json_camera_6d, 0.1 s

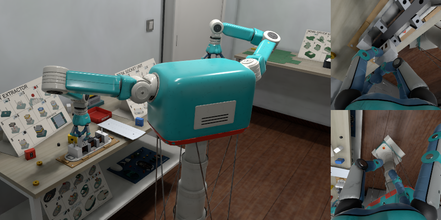R 257 -240 1890, -4 91 42, 41 39 -82, 19, tips 0 -16 123, 93 0 111, 0 16 123, -96 0 108. L -391 128 1629, -5 91 41, 58 -31 75, 0, tips 0 -18 98, 16 0 124, 0 -19 87, -17 0 124. Base. Camera 912, 4 -91 -41
{"right": {"position": [0.257, -0.240, 1.890], "rotation": [0.911, -0.137, 0.390, 0.411, 0.394, -0.822], "gripper": 0.019, "thumb": [0.000, -0.016, 0.123], "index": [0.093, 0.000, 0.111], "middle": [0.000, 0.016, 0.123], "ring": [-0.096, 0.000, 0.108]}, "left": {"position": [-0.391, 0.128, 1.629], "rotation": [-0.815, -0.273, 0.511, 0.578, -0.312, 0.754], "gripper": 0.000, "thumb": [0.000, -0.018, 0.098], "index": [0.016, 0.000, 0.124], "middle": [0.000, -0.019, 0.087], "ring": [-0.017, 0.000, 0.124]}, "base": [0.000, 0.000, 0.000]}

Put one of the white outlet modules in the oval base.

{"right": {"position": [0.257, -0.240, 1.890], "rotation": [0.911, -0.137, 0.390, 0.411, 0.394, -0.822], "gripper": 0.019, "thumb": [0.000, -0.016, 0.123], "index": [0.096, 0.000, 0.108], "middle": [0.000, 0.016, 0.123], "ring": [-0.096, 0.000, 0.109]}, "left": {"position": [-0.389, 0.129, 1.627], "rotation": [-0.815, -0.271, 0.512, 0.578, -0.317, 0.752], "gripper": 0.000, "thumb": [0.000, -0.022, 0.090], "index": [0.008, 0.000, 0.121], "middle": [0.000, -0.019, 0.091], "ring": [-0.011, 0.000, 0.122]}, "base": [0.000, 0.000, 0.000]}
